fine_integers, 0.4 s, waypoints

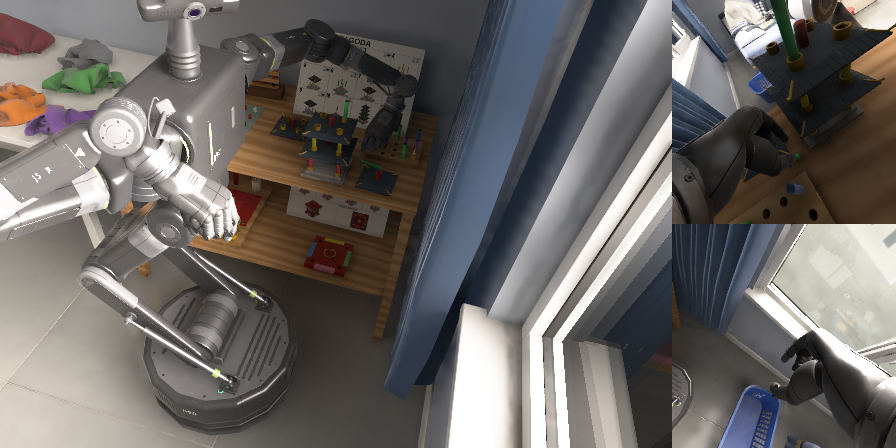R 207 -335 1161, 1 0 -100, 100 8 1, 23, tips 15 20 125, 15 73 125, 7 44 74, -10 40 66, -22 39 59. L 348 458 830, -26 4 -97, 19 98 0, 10, tips 15 -30 125, 15 -65 126, 6 -44 75, -10 -40 66, -21 -39 60. Base. Camera 500 -852 1757, -12 70 -70, 97 24 8
20673,-33527,116086,21205,23077,11,2330,1473,2013,12476,1520,7330,12546,659,4357,7401,-1019,4009,6571,-2163,3919,5934,34819,45796,83025,-2702,-28662,-297,983,1487,-2958,12478,1513,-6518,12575,643,-4364,7468,-994,-4047,6577,-2137,-3936,5955,0,0,0

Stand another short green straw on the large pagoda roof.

20674,-33534,116075,21212,23089,25,2335,1464,2017,12479,1509,7368,12537,658,4358,7412,-1025,4002,6573,-2134,3921,5934,34907,45774,77497,-2562,-28643,-306,991,1480,-2965,12481,1459,-6561,12562,638,-4353,7466,-996,-4012,6526,-2110,-3947,5957,21,-6,-2
